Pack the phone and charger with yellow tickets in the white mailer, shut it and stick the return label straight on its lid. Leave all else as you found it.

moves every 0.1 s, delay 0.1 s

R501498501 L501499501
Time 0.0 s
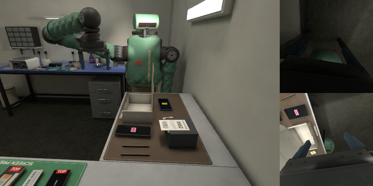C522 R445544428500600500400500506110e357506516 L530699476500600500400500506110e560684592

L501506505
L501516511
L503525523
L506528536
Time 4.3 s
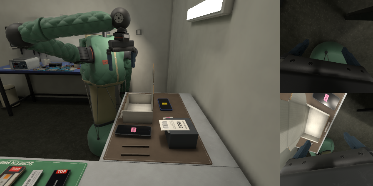C522 R478543432500600500418500443110e354506448 L496712560500600500418500443110e452679675

B487448550
B488452546
B488457542
B489462537
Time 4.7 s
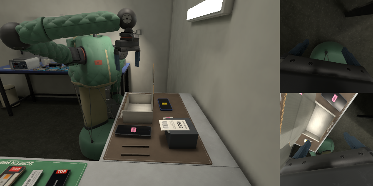C522 R484544435500600500427500432110e359506433 L484712565500600500427500432110e423679672

B491467532
B493474525
B495480520
B496486514
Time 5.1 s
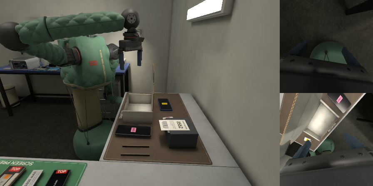C522 R488544438500600500433500426110e364506424 L476712567500600500433500426110e404679668

hold
hold
hold
hold
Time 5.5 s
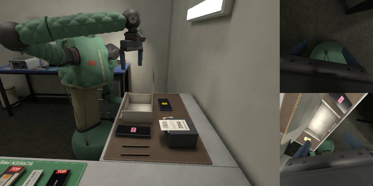C522 R489543438500600500434500425110e365506422 L475712567500600500434500425110e400679666

hold
hold
hold
hold
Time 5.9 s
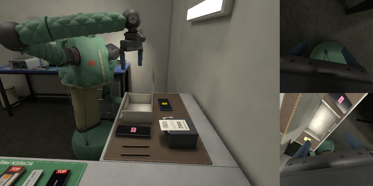C522 R488544438500600500434500425110e365506422 L475712567500600500434500425110e400679666

hold
R500497501 L500498501
R500494501e503498500 L500494501e502496497
R499489502e503493500 L500490500e502491497
R499484502e503487500 L500485500e502486497
R500480502e503484500 L500481501e502482498
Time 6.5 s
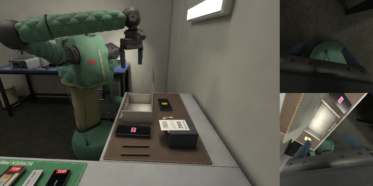C522 R488541438500600500434500425110e365504422 L475710567500600500434500425110e400677666

R500477502e503481500 L500477501e502480498
R500473502e503479500 L500474501e502479497
R500472501e503479500 L500473500e502480496
R500474501e504480500 L500474500e502480496
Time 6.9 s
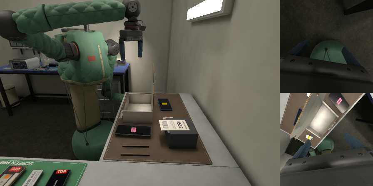C522 R488531438500600500434500425110e365495422 L475700567500600500434500425110e400668666

R500476502e503480500 L500476500e502479497
R500477502e503481500 L500478501e502479498
R500478502e503481499 L500479501e502479498
R500478502e503481500 L500478501e502479498
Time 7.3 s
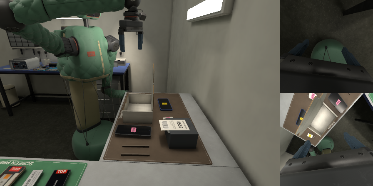C522 R488521438500600500434500425110e365486422 L475690567500600500434500425110e400660666

R500476502e503480500 L500477501e502479497
R500477501e503481500 L500478501e502480497
R500477501e503481500 L500479501e502479497
R500477502e503481500 L499478501e502479497
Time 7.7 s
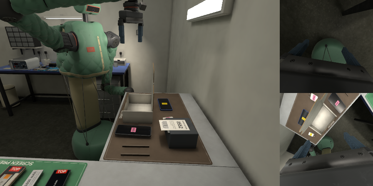C522 R489513438500600500434500425110e365477422 L475682567500600500434500425110e400651666

R500477502e503480500 L499477501e502479497
R499477502e503480500 L500477501e502480497
R499477502e503481500 L500478501e503480497
R500476502e503481500 L500477500e503480496
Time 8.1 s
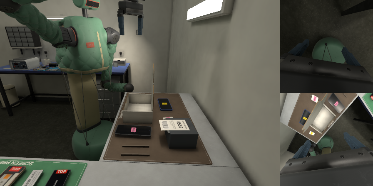C522 R488504438500600500434500425110e365468422 L475672567500600500434500425110e400642666

R500478502e504482499 L500479501e502480497
R500477502e504481499 L500478501e502479497
R500478502e503481499 L500479501e502479497
R500476502e503479500 L500477501e502479496
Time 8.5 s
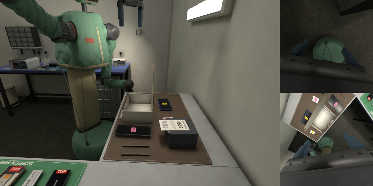C522 R488495438500600500434500425110e365459422 L475664567500600500434500425110e400633666

R500476502e503480500 L500477501e503480496
R500478502e503482500 L500478501e503480497
R500478502e504482499 L500478501e503480497
R500477502e503481500 L500478501e502480496
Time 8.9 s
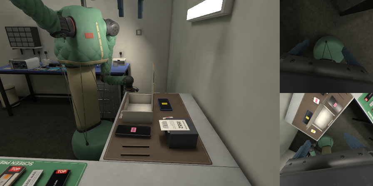C522 R488486438500600500434500425110e365450422 L475655567500600500434500425110e400624666

R500476502e503480500 L500478501e502480496
R499480502e503482499 L500481501e502480497
R499484502e503484499 L500484501e502480498
R500490502e503490499 L500490501e502486497
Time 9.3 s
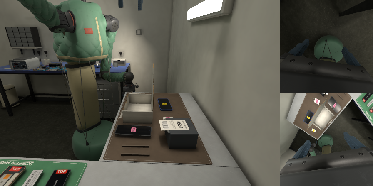C522 R488478438500600500434500425110e365441422 L475647567500600500434500425110e400615666

R500494502 L500495501e503495497
hold
hold
hold
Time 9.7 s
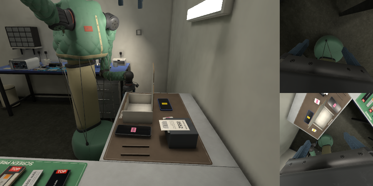C522 R488476438500600500434500425110e365438422 L475645567500600500434500425110e400611667

L499498501
L500497501500500500486
L507489496498503499500
L516479489495507497500
L526467481492509495500
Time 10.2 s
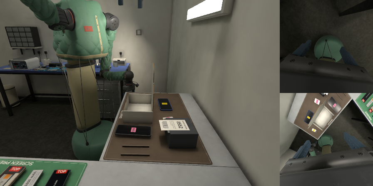C522 R488476438500600500434500425110e365438422 L475644566500600499433500425096e401611666

L534461475491509494500
L540456470489509492500
L541457468489509491500
L542458467490509491500
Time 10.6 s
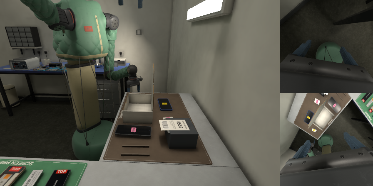C522 R489476438500600500434500425110e365438422 L489629556508599487424497435096e414614661

L542461467491509492500
L544462466493510493500
L544464465495510494500
L544467463497511495500
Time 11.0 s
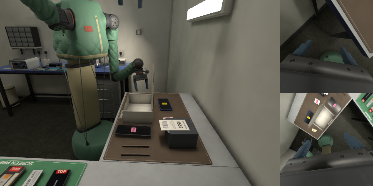C522 R488476438500600500434500425110e364438422 L506613542516595473416499446096e434616651

L542470462499511497500e556493456
L540474461501511499500e555489452
L538475459503512501500e556484449
L535478456504512503500
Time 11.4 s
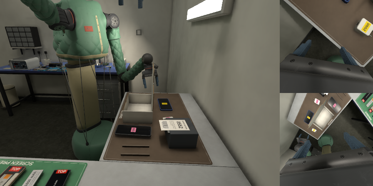C522 R489476438500600500434500425110e364438422 L524601525516594469408502460096e457614634

L532480452504513503500
L526485448503513503500
L519489445502512503500
L509494441500511502500
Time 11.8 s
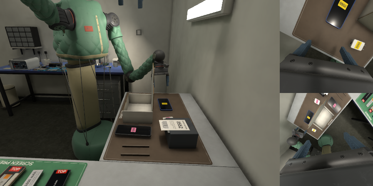C522 R489476438500600500434500425110e364438422 L538594505506596473402500478096e478605614

L501498439498511500500
R499498502 L495502447497511499500
L493504458496509498500e502489472
L494504476497506499500
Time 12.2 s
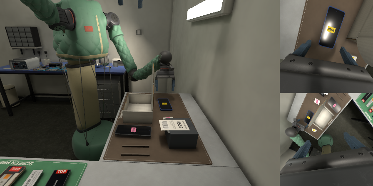C522 R488476438500600500434500425110e364438422 L540593481500596472400499494096e486596596

hold
hold
hold
hold
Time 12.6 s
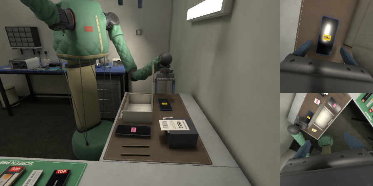C522 R488476438500600500434500425110e364438422 L538594474500595470400500500096e485595593

hold
hold
L499499501
hold
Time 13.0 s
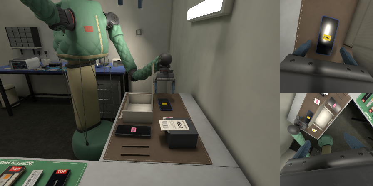C522 R488476438500600500434500425110e364438422 L538594474500595469400500499096e485595593

hold
hold
L500510502
L499521502499500499500
L499527501
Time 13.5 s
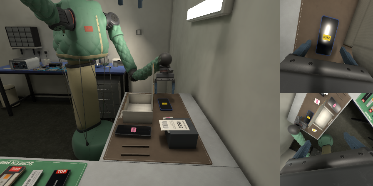C522 R488476438500600500434500425110e364438422 L538596474500595469400500499096e484595593

L499525501
L500522501
L500518501
L500508501
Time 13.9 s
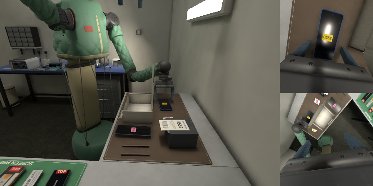C522 R488476438500600500434500425110e364438422 L538607474500595469400500499096e482598597

hold
L500498501
L500499501500500500464
hold
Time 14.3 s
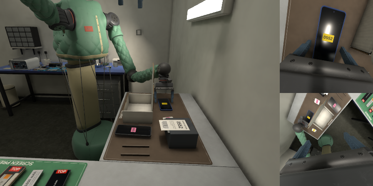C522 R488476438500600500434500425110e364438422 L538610474501595469400500499096e482599598

hold
hold
hold
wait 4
L499485502
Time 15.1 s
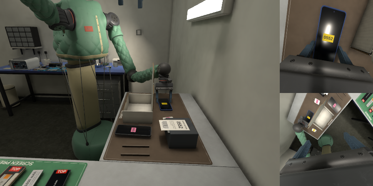C522 R488476438500600500434500425110e364438422 L538610474500595469400500499073e482598598

L500471502
L500454501
L500445501e512486479
L500438500e513483476
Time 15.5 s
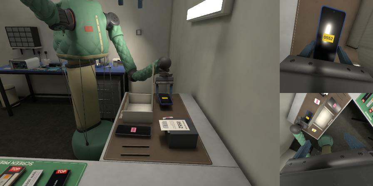C522 R488476438500600500434500425110e364438422 L538597474501595469400500499073e484597595

L500435500
L500435500500501500500
L499434499
L498435498e524472476
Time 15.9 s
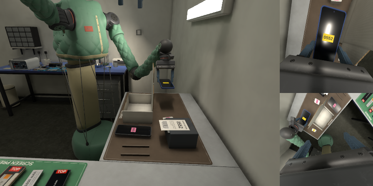C522 R488476438500600500434500425110e364438422 L538571474500595469400501500073e490590587

L494436497e547464492
L487438496500501500500e565454505
L480441496e564450506
L466450494499501501500e546457499
